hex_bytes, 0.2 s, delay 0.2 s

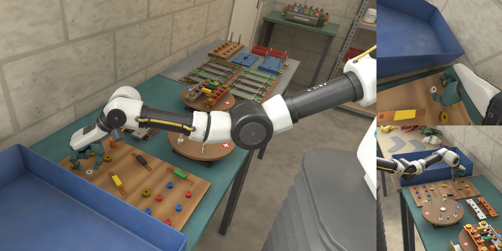R -214 565 580, 0 100 0, -98 1 -20, 14, tips 15 26 125, 15 68 126, 7 43 74, -10 40 66, -21 39 60. Base. Camera 598, 7 56 82, 99 -12 0

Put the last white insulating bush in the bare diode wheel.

800802837800800800D9C800800800800800800800800800800800800800800800800800800
